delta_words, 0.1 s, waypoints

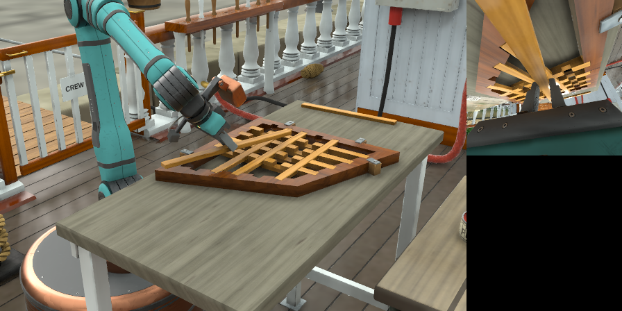R -14 548 1287, 53 77 35, -56 1 83, 21. Camera 625, 0 41 91, 100 1 0

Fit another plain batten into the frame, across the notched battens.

R right 14 down 1 away 65 ccw 13 close 11
